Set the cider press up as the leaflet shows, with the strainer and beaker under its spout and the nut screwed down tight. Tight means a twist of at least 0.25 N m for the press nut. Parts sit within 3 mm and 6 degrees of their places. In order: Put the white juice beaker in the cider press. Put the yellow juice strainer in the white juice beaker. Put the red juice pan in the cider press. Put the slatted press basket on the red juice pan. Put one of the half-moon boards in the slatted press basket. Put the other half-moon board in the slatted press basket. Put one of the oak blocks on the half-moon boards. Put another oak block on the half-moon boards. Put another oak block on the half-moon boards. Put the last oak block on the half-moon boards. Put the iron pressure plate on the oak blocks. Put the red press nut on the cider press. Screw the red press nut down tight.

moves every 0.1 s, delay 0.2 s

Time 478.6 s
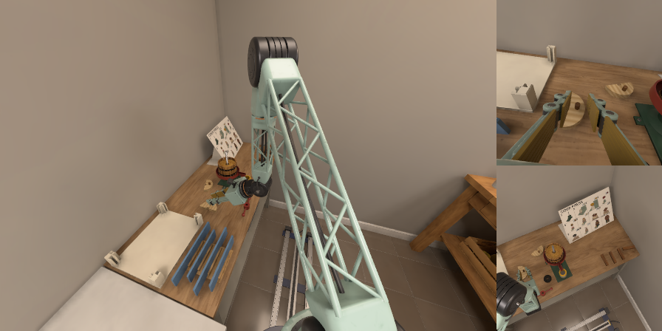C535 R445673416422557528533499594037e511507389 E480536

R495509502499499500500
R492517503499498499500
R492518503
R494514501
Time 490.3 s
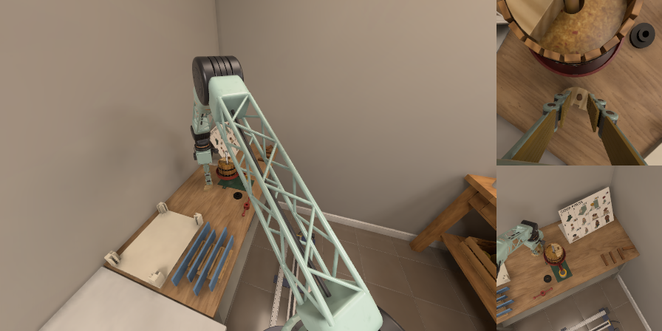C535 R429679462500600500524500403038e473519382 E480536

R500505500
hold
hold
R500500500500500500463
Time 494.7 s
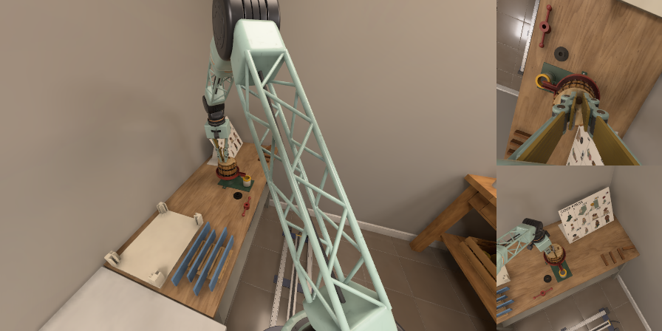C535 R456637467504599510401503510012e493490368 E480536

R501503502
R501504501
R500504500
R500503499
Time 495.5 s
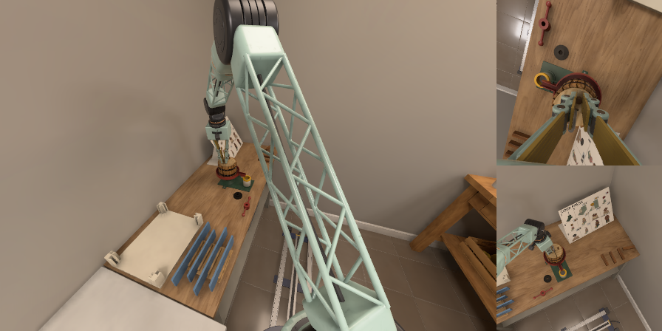C535 R457640468504599509401503510012e493492369 E480536

R501509502495500502500
R501509501497501501500
hold
R500502500
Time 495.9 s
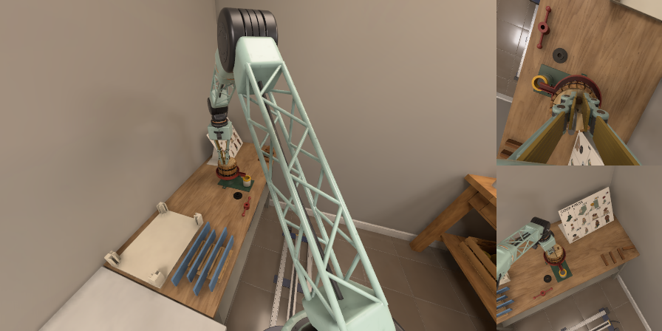C535 R457644469502600500400501510012e494498375 E480536

hold
hold
R500501500500499500510
hold
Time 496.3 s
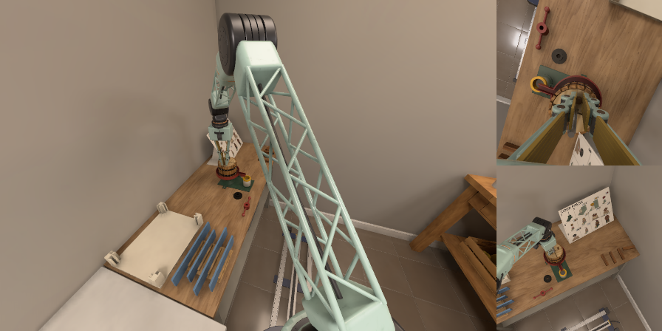C535 R457645469501600500401501510012e494498376 E480536

hold
hold
R500498500
R500490500
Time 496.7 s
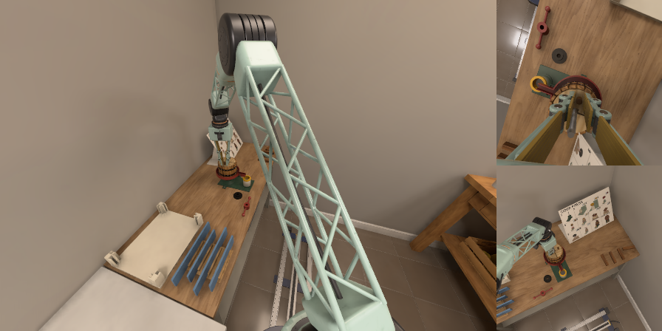C535 R457645469501600500400501510023e494498376 E480536

R501480502500501501540
R506470506502501504540
R511464513505500507540
R517460519508500511540
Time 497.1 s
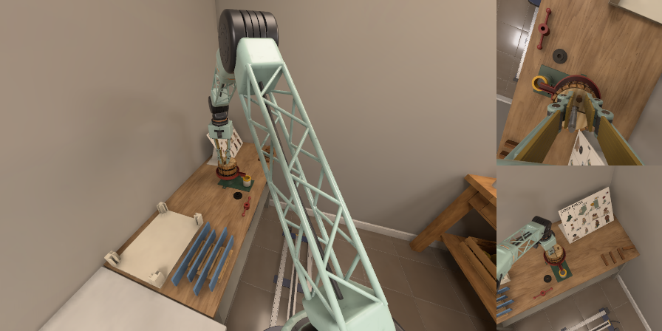C535 R458639469500600500401500510039e497494373 E480536

R522462525509501513540
R528470530511502514540
R531480534512502514531
R533494537513503512500
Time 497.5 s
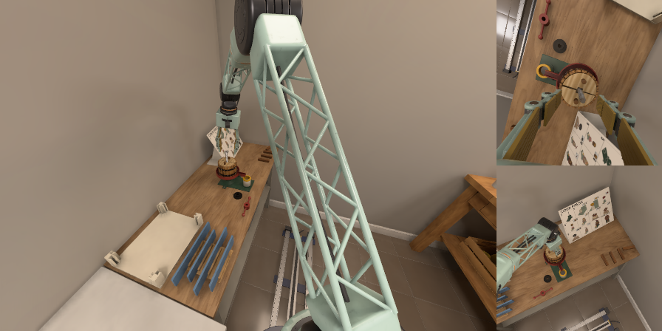C535 R465622479485598513402483510096e511484367 E480536

R534506539514504510500
R533516538514504508500
R533522536514505505500
R532527535515506502500
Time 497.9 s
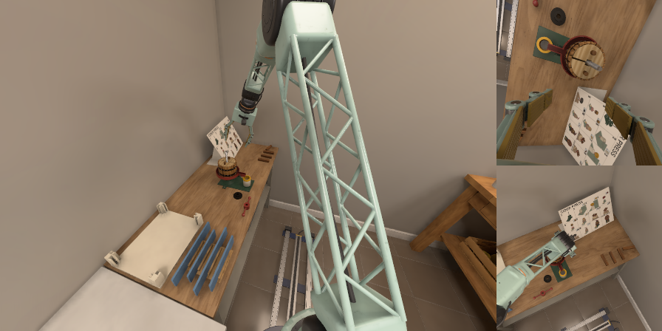C535 R478620493471591528406467510120e521483369 E480536

R531530532514507498500
R531533531513508494500
R529533531512509492500
R525530526510508491500
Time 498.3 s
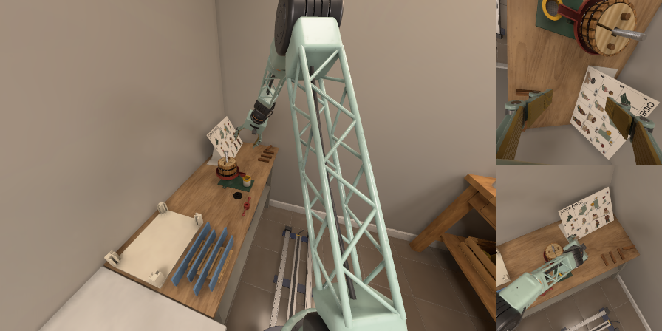C535 R493633510472583549408463510120e527491377 E480536

R520526521508508491500
R517522518506507492500
R512516514505505494500
R508511509504504496500
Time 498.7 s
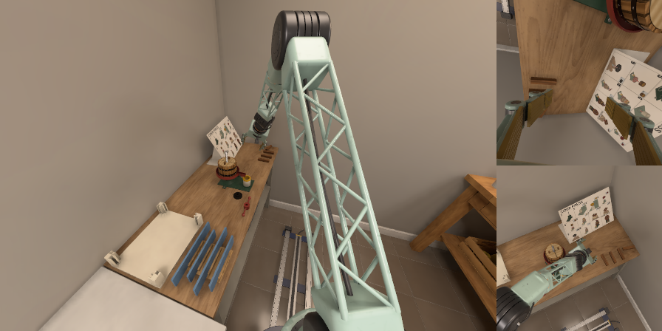C535 R503645520486578560406471515120e526499384 E480536

R505507505503503497500
R505509505502502497500
R505509506502502497500
R505508506502502497500
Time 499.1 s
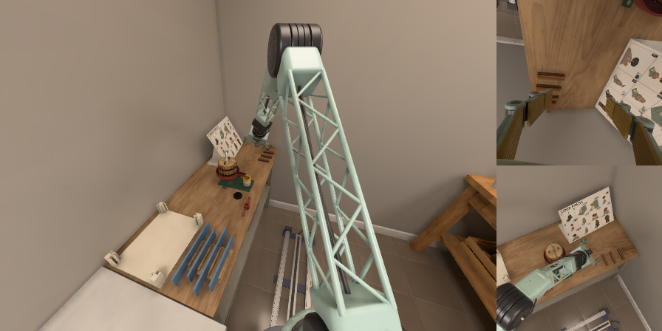C535 R507649525492576564405475518120e524502387 E480536

R505507505502502497500
R505507506501502497500
R504507506501502498500
R507509508502503497500
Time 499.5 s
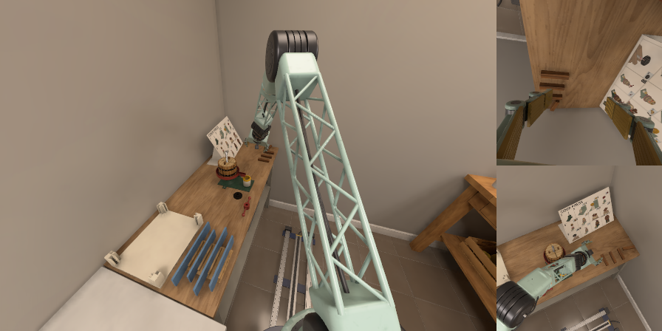C535 R509652527497575566404478520120e523505389 E480536

R516519518505505494500
R524529527506506491500
R527535531506507489500
R527532530506508488500
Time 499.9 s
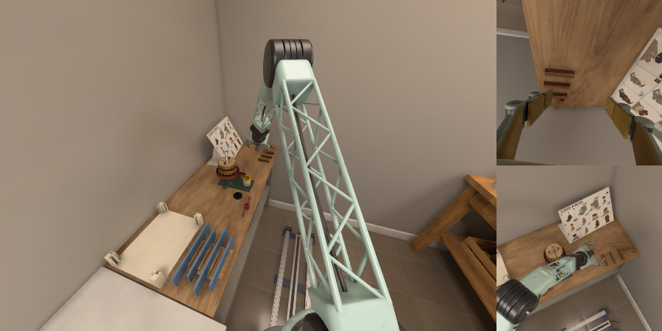C535 R515659533505572569404483524120e522515396 E480536

R527531529506508489500
R526529527505508490500
R521521522504506492500
R513514515503504495500
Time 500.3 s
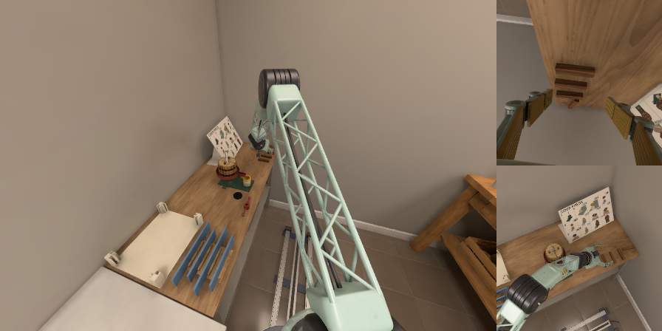C535 R526673546523566572406496533120e519534406 E480536

R508506507503502497500
hold
hold
hold
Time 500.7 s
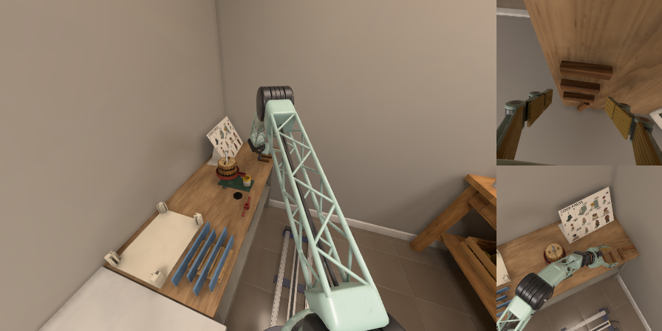C535 R531679551530562572407501538120e518541409 E480536

R501510504
R503518508
R504520509
R503512507
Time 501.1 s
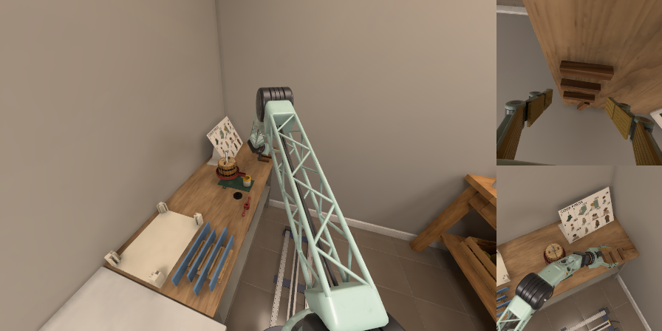C535 R532681552530562573407501538120e519545411 E480536

R501506503
hold
hold
R500500500500500500460
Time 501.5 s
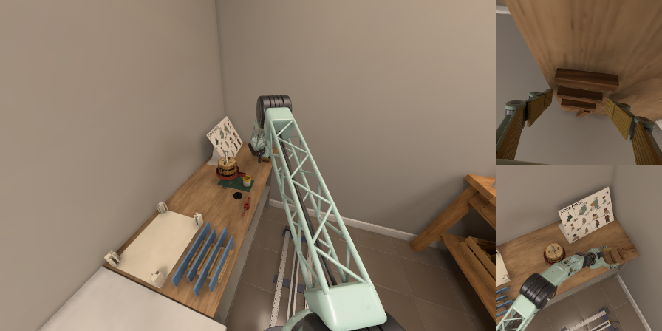C535 R533686555530562573407501538120e519549412 E480536

R500500501500500500460
R500500501500500500460
R500500500500500500460
R500500499500500500460
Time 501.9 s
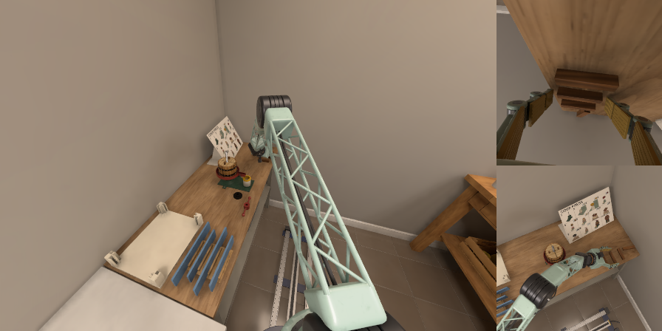C535 R533686555530561573407501538104e519549412 E480536

R500500500500500500490
R500500500500500500490
R500500500500500500490
hold
hold
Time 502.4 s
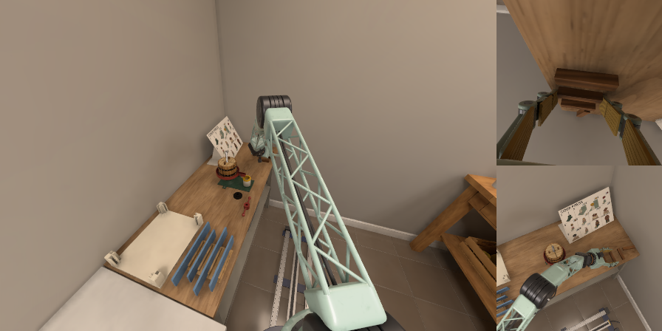C535 R533686555530561573407501538094e519549412 E480536

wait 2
R499491499
R497481496
R491474487499496500500
R485475477499492500500
R482477473500489500500
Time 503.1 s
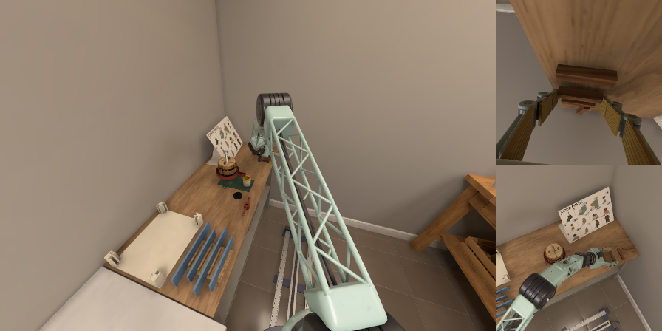C535 R532681553530561574407501537094e519542409 E480536

R481481472499488501500
R482484473498487501500
R483485474498486501500
R484486476498486501500
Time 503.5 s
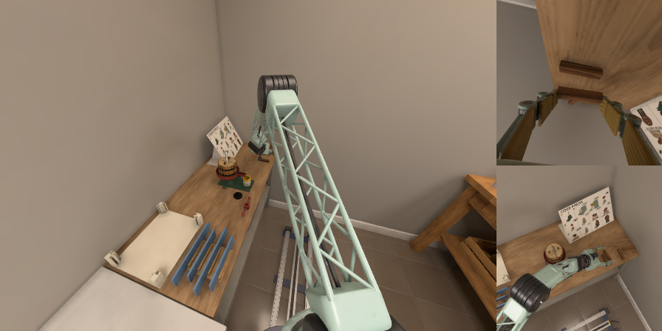C535 R524671542517560578402501521094e520526402 E480536

R484486477499485501500
R484485478499485501500
R484486478499484501500
R484485479499484501500
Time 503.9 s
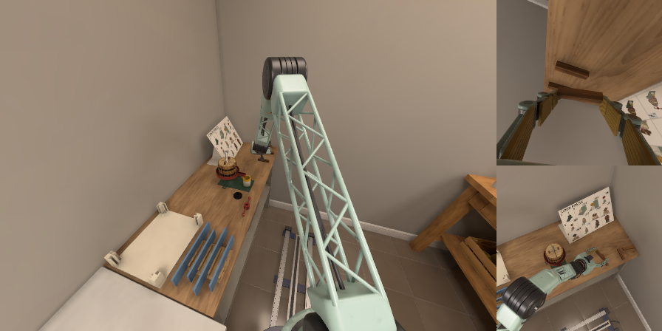C535 R517664531502561580400502501094e524515396 E480536

R485485479499483501500
R484485478499482501500
R484485477499482501500
R483485477499482501500
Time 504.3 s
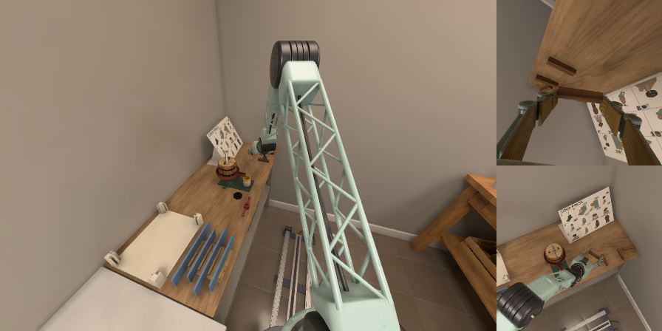C535 R510658521484561578402503478094e530506391 E480536

R483484476499481502500
R481483474499479502500
R481482472499478501500
R479481470499477501500
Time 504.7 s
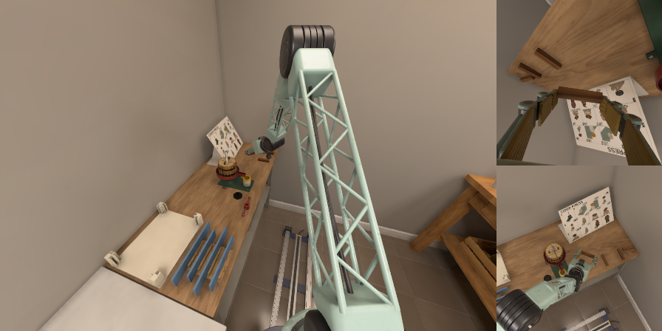C535 R503650511466561572411503455094e536499386 E480536

R477480467498475502500
R475479463498474502500
R473480460498474501500
R472483459499476501500
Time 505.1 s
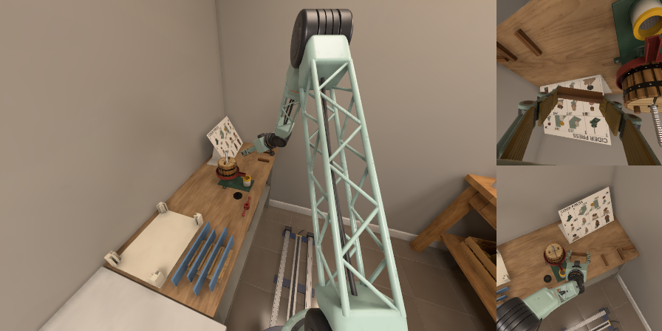C535 R493642497445561557430503429094e541493380 E480536

R471486459499478502500
R468493463498480502500
R464501470498484501500
R466507483499489501500
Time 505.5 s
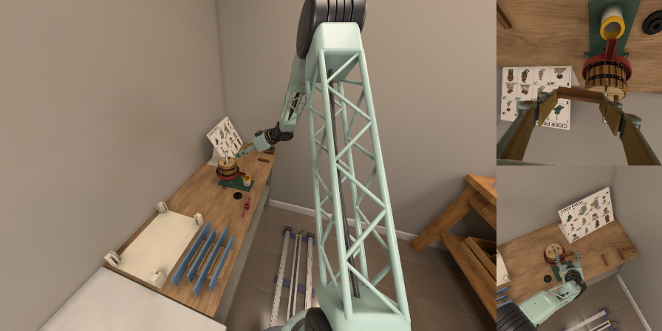C535 R481634480430561537456503410094e540489377 E480536

R473509496
R484507503
R493503502500499501500
hold
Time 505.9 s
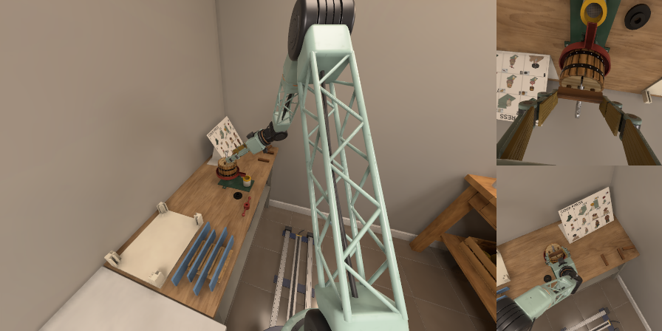C535 R468637474426562527468502405094e535492379 E480536

hold
hold
R498501501
R495503501
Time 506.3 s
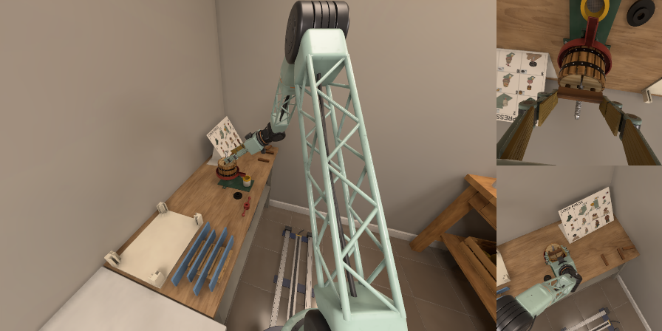C535 R468638474425561526468502405094e535492380 E480536

R495506501
R497507501
R499508501
R500509500
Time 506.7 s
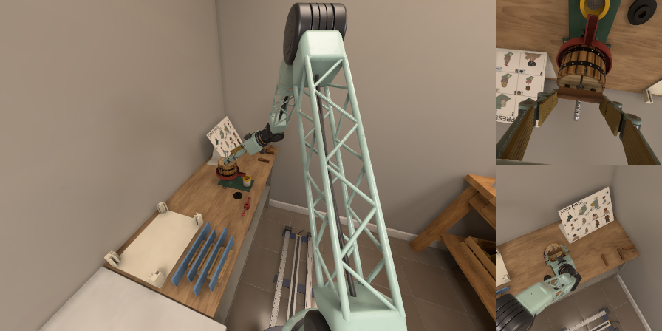C535 R466639474425561526468502405094e534493380 E480536

R500509500
R500508500
hold
R500501500
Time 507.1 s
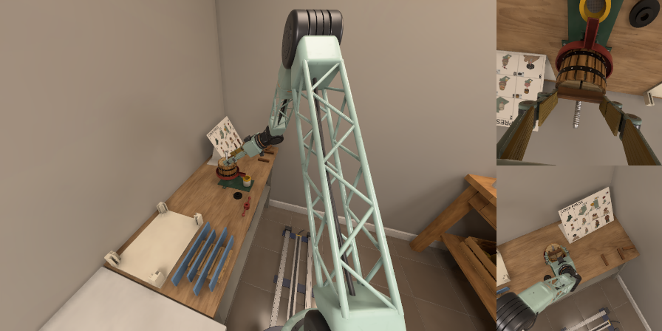C535 R466643474425561526468502405094e533496383 E480536

hold
hold
R500501500500500500513
hold
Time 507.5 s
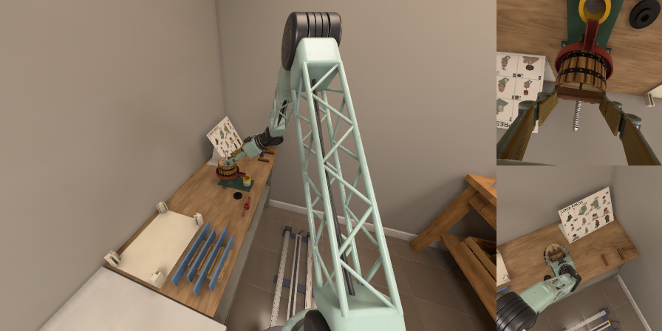C535 R466644474425561526468502405094e533496383 E480536

hold
hold
hold
hold
R507494497
